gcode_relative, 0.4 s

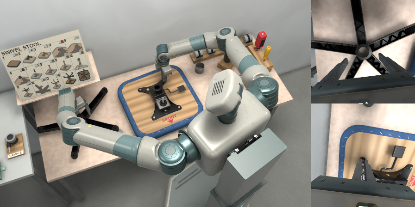R 647 -130 86, 0 0 -100, -98 19 0, 9. L 713 419 90, 0 0 -100, 1 -100 0, 122. Base. Camera -286 512 1784, 42 -26 -87, -58 -82 -4

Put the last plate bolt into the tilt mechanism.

T1 G91 G1 X0.6 Y-0.4 Z-6.4 A0.0 B0.0 C0.0 S0.3
